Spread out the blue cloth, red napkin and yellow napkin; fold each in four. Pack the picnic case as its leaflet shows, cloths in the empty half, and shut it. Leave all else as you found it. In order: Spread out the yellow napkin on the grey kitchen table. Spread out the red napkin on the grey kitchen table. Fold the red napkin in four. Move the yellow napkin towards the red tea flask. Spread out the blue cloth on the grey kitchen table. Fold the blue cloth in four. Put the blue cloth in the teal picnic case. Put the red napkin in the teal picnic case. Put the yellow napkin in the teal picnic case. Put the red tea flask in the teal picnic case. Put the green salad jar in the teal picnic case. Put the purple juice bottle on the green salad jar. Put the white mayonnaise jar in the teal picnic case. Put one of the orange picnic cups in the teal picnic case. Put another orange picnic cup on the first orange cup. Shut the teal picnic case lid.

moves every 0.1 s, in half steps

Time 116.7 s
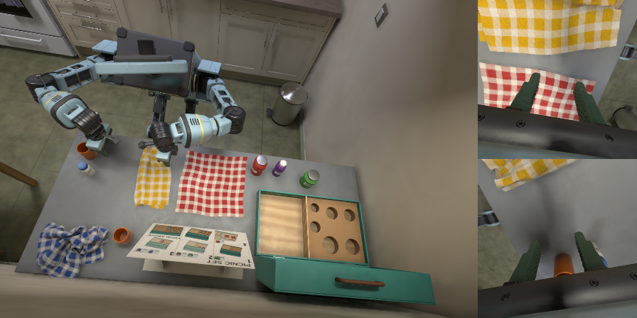C564 R388744367500600499489499401051e327706412 L452743359499600500511500599051e520706394

hold
R500500500
B500502500
B500506501
B500510501
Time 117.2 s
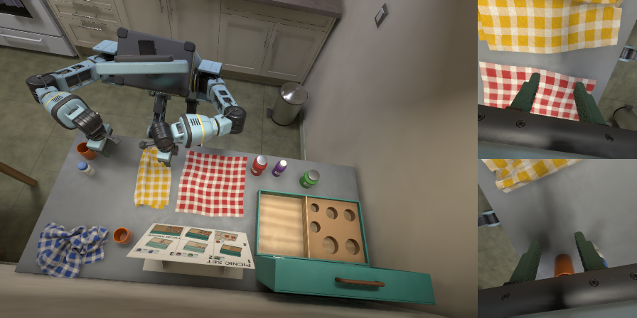C564 R389744366500600499489499401051e328706412 L454743359499600500511500599051e520706394

B500514502
B500517502
B499521502
B499524502
B500527503
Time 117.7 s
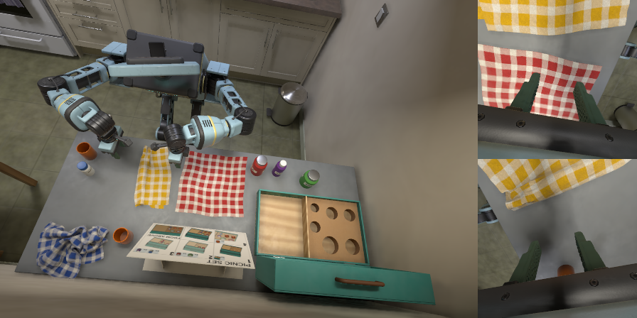C564 R401744365500600499489499401051e339706410 L466743359499600500510500599051e531706393

B500530504
B500533504
B499535504
B499536504
B499537505
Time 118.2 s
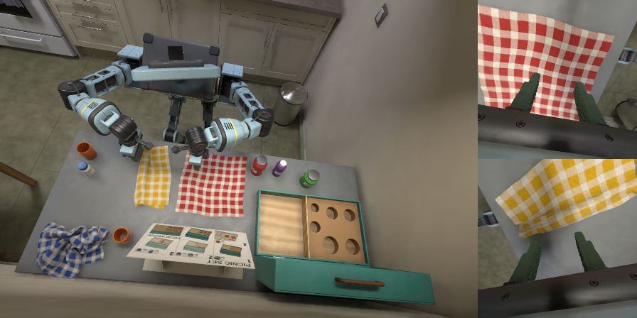C564 R421744363500600499491499400051e358706407 L486743357499600500509500600051e550706393

B500538505
B500539504
B500539504
B499539505
B499538505
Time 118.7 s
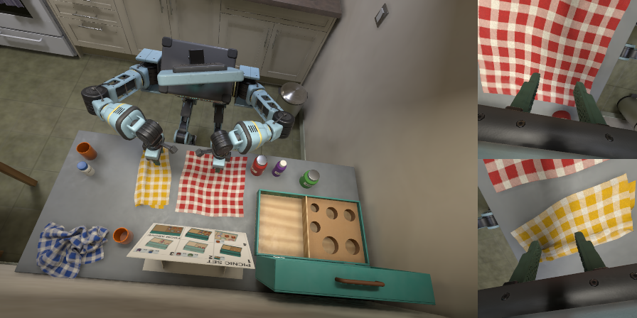C564 R444744361500600499493499400051e380706403 L509743356499600500507500600051e573706393

B499537504
B500535504
B500533504
B500531504
B499528503
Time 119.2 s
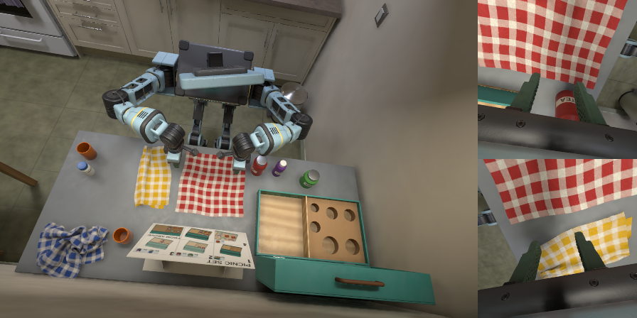C564 R465744359500600499494499400051e400706401 L529743355499600500506500600051e593706393

B499525503
B500522502
B500519502
B500515502
B500511502
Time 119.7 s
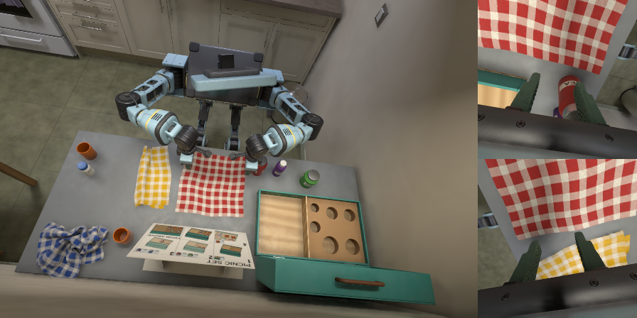C564 R476744358500600499495499400051e412706399 L541743355499600500505500600051e605706394

B500506501
B500503500
hold
hold
hold
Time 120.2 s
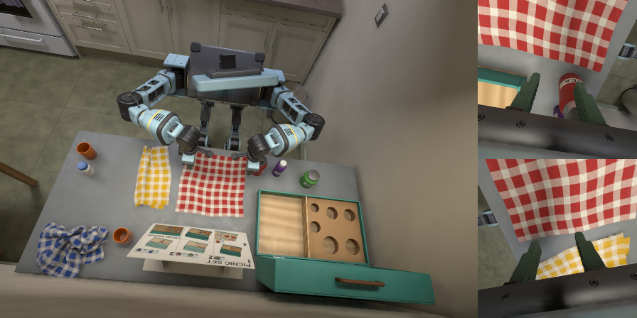C564 R477744358500600499495499400051e414706399 L542743355499600500505500600051e607706394

R497508496 L495508497
R494520491 L490520490
R491536483 L484534483
R488546478500502500503 L479544477500502500503
R485552476 L475550476
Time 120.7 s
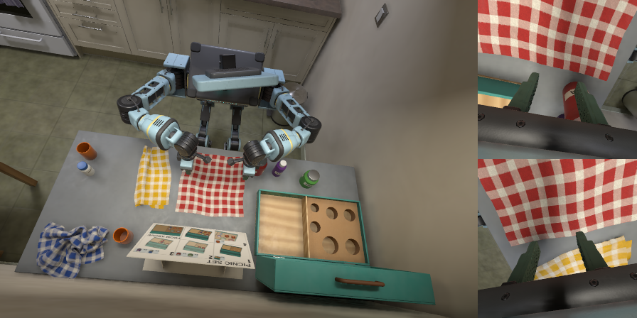C564 R475752354500600499494499400054e413710398 L538750351500600500506500600054e604709391

R485554476500502500500 L475552474500502500500
R488554478 L477552476
R490554480500502500500 L479554477500502498500
R491556487 L485556485
R495558493 L490558492
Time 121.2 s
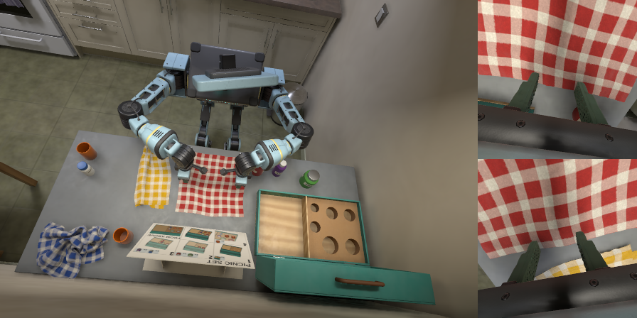C564 R472767350500600500493500400054e412718397 L533765346500600500507500600054e598716387

R500556498 L495558497
R502554500 L498558500e506522499
R500544500 L500546500e502516498
R498530500 L500530500e502508500
R498514500 Le502508500
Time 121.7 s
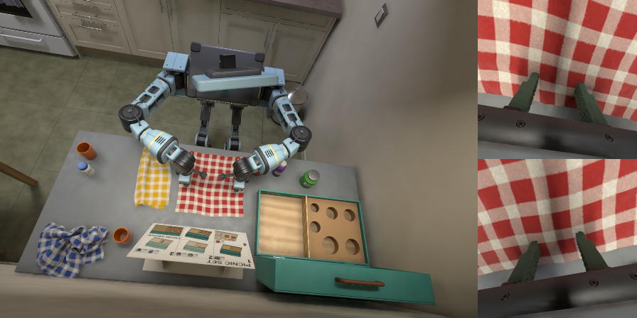C564 R472778349500600500493500400054e411724396 L533777345500600500507500600054e598721386

L500504500
hold
hold
R500502500 L500504500
R502506500 L500506500
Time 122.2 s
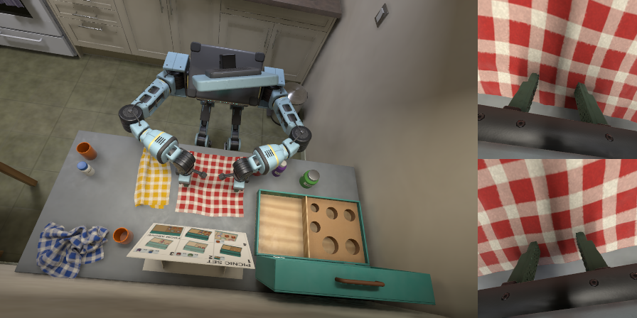C564 R472778349500600500493500400054e411725396 L533777345500600500507500600054e598722386

hold
hold
R500506500
hold
R500506500500500500495 L502506500502500500495
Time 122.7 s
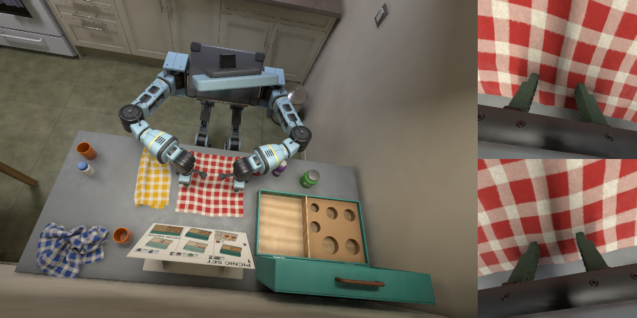C564 R472778349500600500493500400054e411725396 L533777345500600500506500600054e598722386

hold
hold
hold
R500506500500500500494 L500506500500500500494
hold
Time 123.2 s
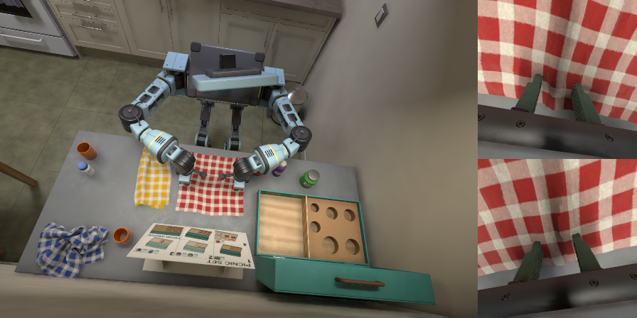C564 R472778350500600499493500400043e411725396 L533777345500600499507501600043e598722386

L500506500502500500500
hold
hold
hold
hold
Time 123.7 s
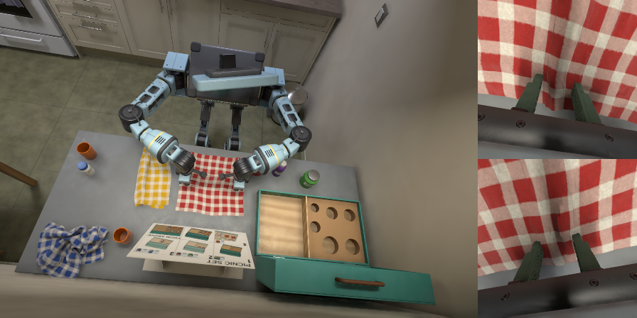C564 R472778350500600499493499400043e411725396 L533777345500600500506500600043e598722386

hold
hold
hold
hold
hold
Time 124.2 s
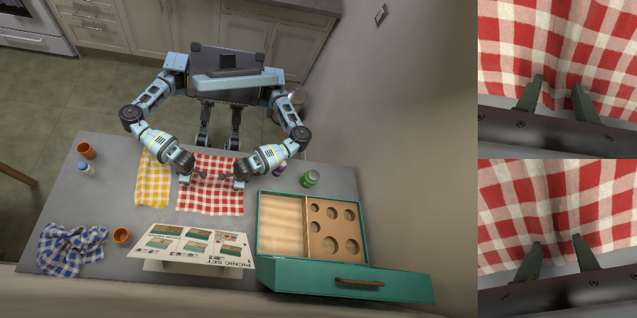C564 R472778350500600499493499400043e411725396 L533777345500600500506500600043e598722386

hold
hold
hold
hold
hold
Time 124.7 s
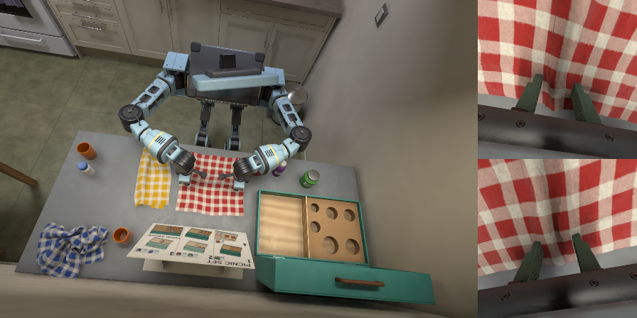C564 R472778350500600499493499400043e411725396 L533777345500600500506500600043e598722386

hold
hold
hold
hold
hold
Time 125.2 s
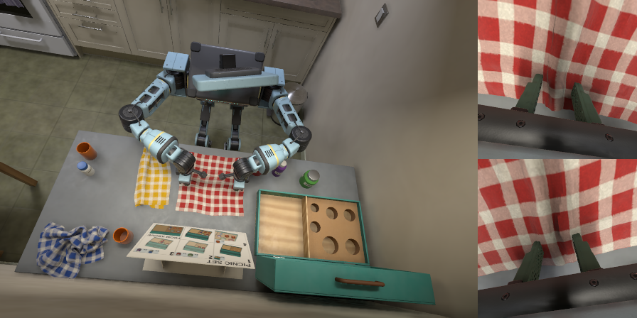C564 R472778350500600499493499400043e411725396 L533777345500600500506500600043e598722386

hold
hold
hold
hold
hold
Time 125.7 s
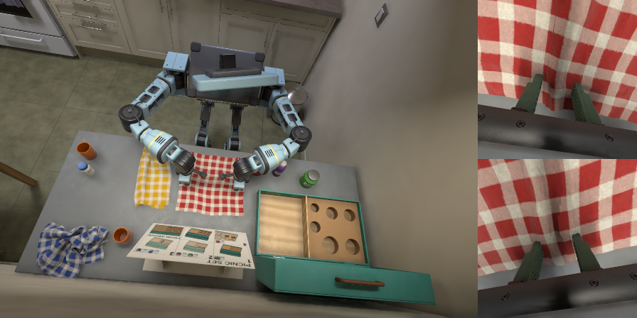C564 R472778350500600499493499400043e411725396 L533777345500600500506500600043e598722386

hold
hold
hold
hold
hold
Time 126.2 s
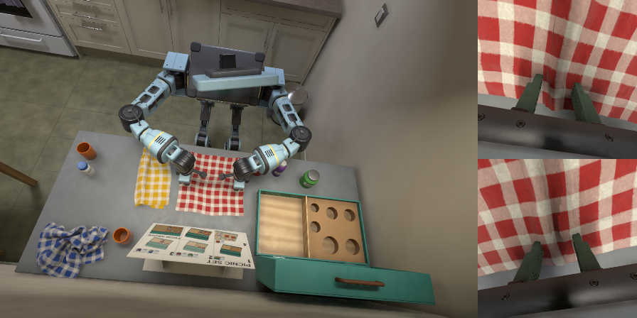C564 R472778350500600499493499400043e411725396 L533777345500600500506500600043e598722386

hold
hold
hold
hold
hold
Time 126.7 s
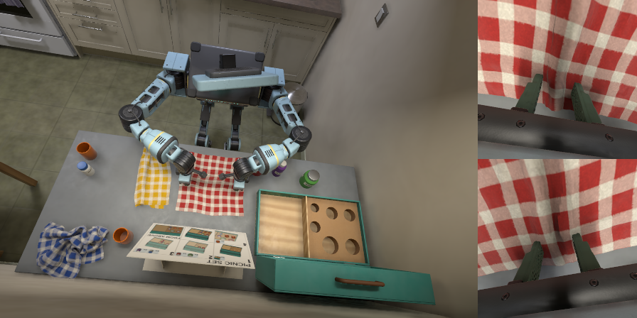C564 R472778350500600499493499400043e411725396 L533777345500600500506500600043e598722386

hold
hold
hold
hold
hold
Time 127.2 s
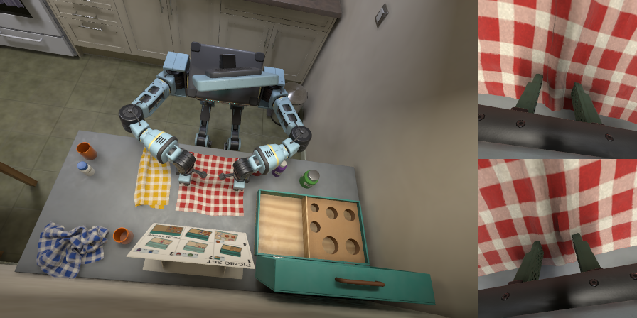C564 R472778350500600499493499400043e411725396 L533777345500600500506500600043e598722386

hold
hold
hold
hold
hold
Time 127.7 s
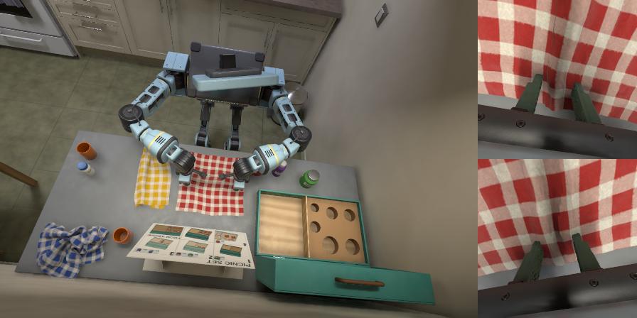C564 R472778350500600499493499400043e411725396 L533777345500600500506500600043e598722386

hold
hold
hold
R500506500502500500494 L500506500502500500494
hold
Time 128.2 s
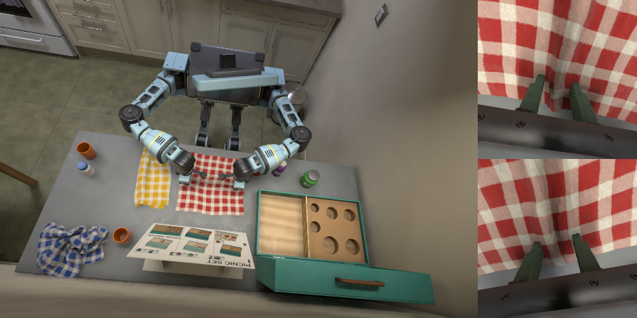C564 R472778350501600500493500400037e411725396 L533777345500600500506500600037e598722386

R500506500500500500494
hold
hold
R500506498500500502494 L500506502500500500494
hold
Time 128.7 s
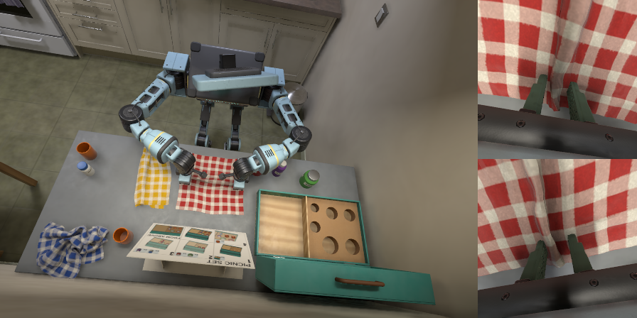C564 R472778349500600500493500400031e411725396 L532777345500600499506501600031e598722386

hold
hold
R500506500500500500494 L502506500502500500494
hold
hold
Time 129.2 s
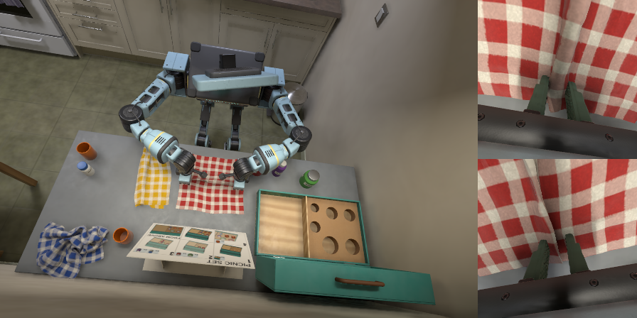C564 R472778349500600499493499400025e411725396 L533777345500600500506500600025e598722386

hold
hold
hold
hold
hold
